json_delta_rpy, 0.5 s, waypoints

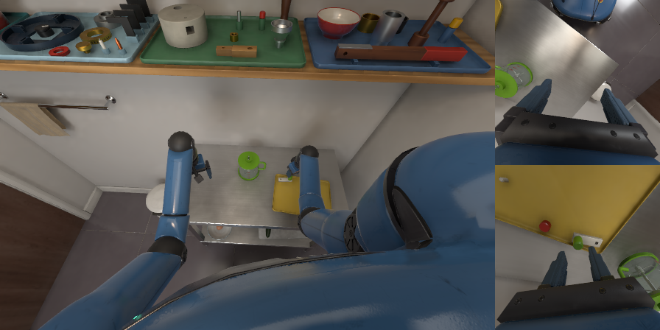R 503 -432 84, 20 2 -98, -10 100 0, 42. L 531 31 268, 0 0 -100, 0 100 0, 94. Base. Camera 97 -25 958, 51 -19 -84, -35 -94 0

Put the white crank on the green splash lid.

{"right": {"position": {"x": 1.3, "y": 3.7, "z": -50.0}, "rotation": {"roll": -0.1, "pitch": 0.0, "yaw": -0.1}}, "left": {"position": {"x": -0.2, "y": 0.2, "z": 0.1}}, "base": {"forward": 0.1, "left": 0.0, "turn_left": 0.0}}
